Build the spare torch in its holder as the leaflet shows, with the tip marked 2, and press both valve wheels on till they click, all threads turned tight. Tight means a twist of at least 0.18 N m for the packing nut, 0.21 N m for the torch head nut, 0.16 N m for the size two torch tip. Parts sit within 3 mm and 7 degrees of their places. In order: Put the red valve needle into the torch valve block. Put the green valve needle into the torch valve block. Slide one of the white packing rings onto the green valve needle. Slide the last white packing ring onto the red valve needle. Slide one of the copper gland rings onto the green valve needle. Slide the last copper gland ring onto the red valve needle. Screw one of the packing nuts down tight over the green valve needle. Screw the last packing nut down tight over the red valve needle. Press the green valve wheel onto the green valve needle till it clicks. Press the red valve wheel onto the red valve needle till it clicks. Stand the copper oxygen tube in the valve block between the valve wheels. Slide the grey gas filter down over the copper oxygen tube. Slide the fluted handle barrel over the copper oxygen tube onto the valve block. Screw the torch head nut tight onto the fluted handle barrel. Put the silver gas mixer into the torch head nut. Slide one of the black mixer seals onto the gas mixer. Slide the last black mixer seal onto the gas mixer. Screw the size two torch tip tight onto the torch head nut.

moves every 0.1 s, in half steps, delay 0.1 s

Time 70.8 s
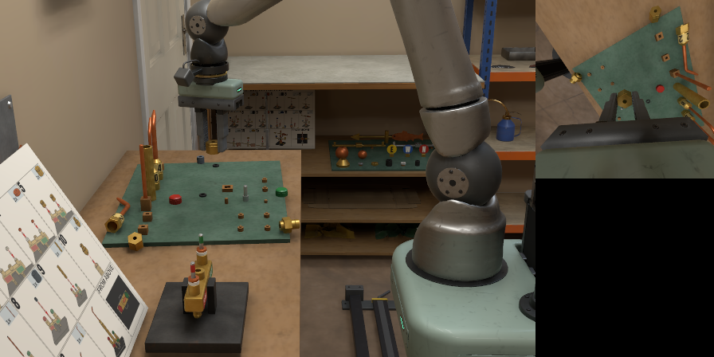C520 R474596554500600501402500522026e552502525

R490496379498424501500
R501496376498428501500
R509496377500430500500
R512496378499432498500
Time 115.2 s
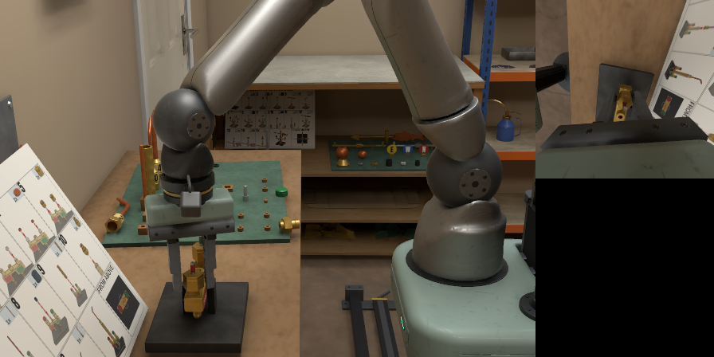C520 R474613461500600499410500456032e536506507

R500500500500384500500
R500500500500398500468
R500502500500482500500
R500500500500570500500
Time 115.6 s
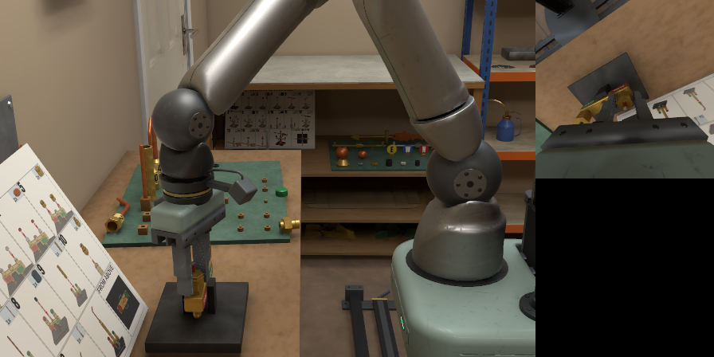C520 R474613461501600500464500407026e534507510

R500500500500610500500
R500500500500618500500
R500500500500618500500
R500500500500618500500
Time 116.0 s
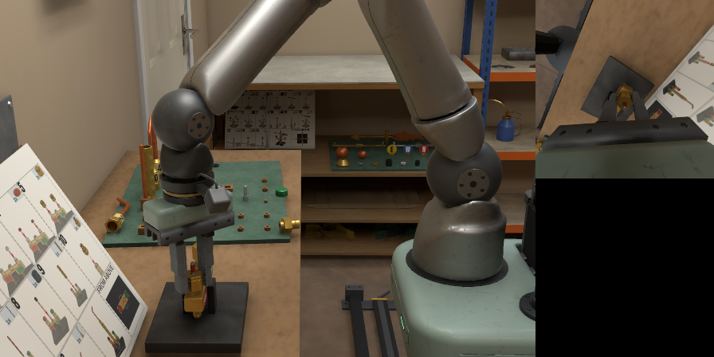C520 R474613461500600499408500462026e537506505

R500500500500618500500
R500500500500618500500
R500500500500618500500
R500502500500618500500
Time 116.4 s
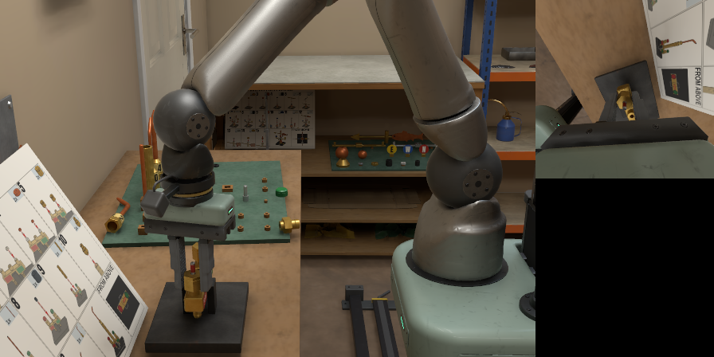C520 R474613461500600500413500549026e539505501

R500500500500618500500
R500500500500618500500
R500500500500618500500
R500500500500616500500
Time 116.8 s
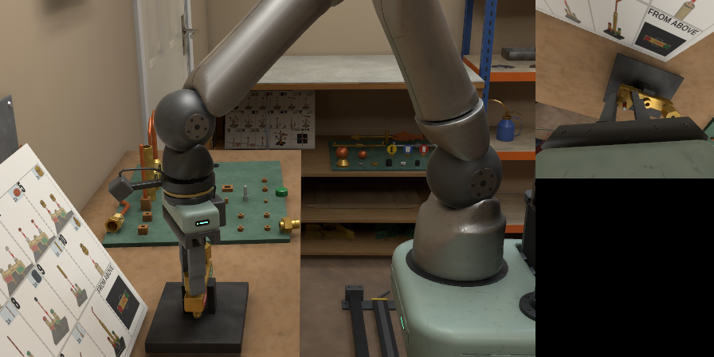C520 R474613461499600500496500600026e541505497

R500500500500616500500
R500500500500618500500
R500500500500618500500
R500500500500618500500
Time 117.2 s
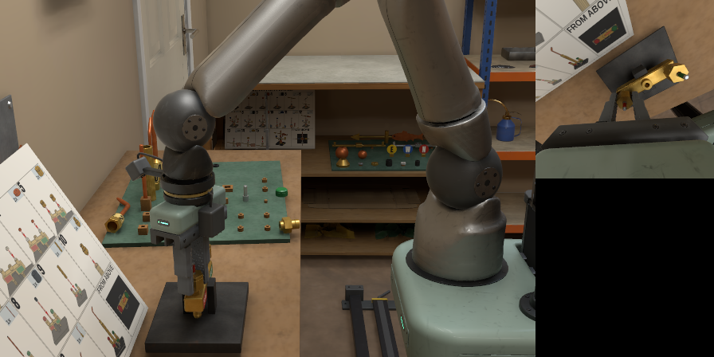C520 R474613461500600501575500566026e543505493

R500500500500616500500
R500500500500616500500
R500500500500618500500
R500500500500618500500
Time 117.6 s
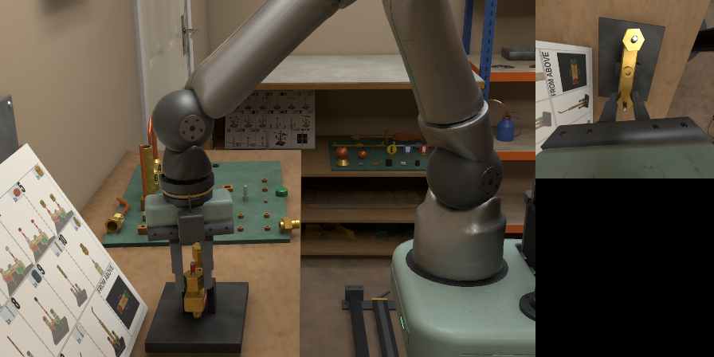C520 R474613461500600501600500494026e544505489

R500500500500618500500
R500500500500608500500
R500500500500568500500
hold
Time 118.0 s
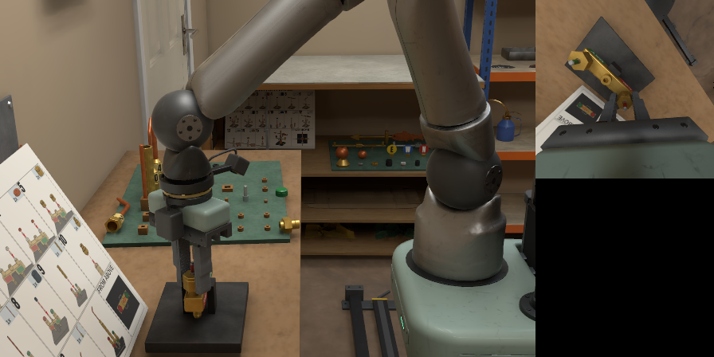C520 R474614461501600500561500421026e546506486

hold
hold
R500500500500450500510
R500500500500400500507
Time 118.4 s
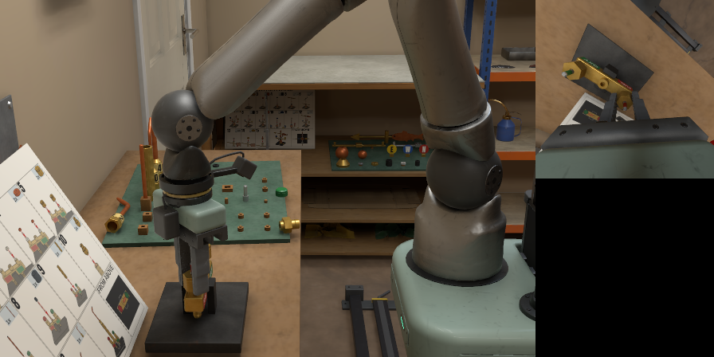C520 R474614461501600500564500423026e545506487

R500500500500384500500
R500500500500382500500
R500500500500382500500
R500500500500384500500
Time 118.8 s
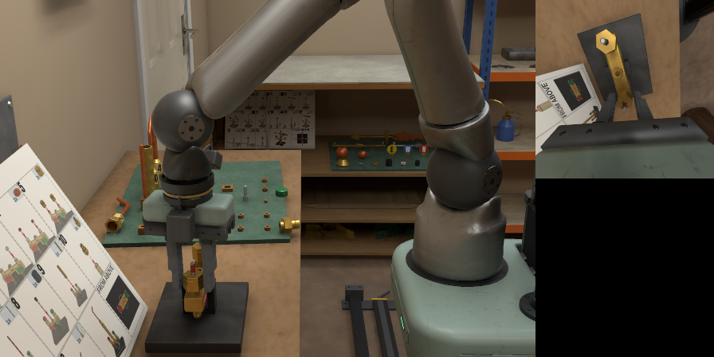C520 R474614461500600501599500512033e544505491

R500500500500384500500
R500502500500382500500
R500502500500382500500
R500500500500384500500
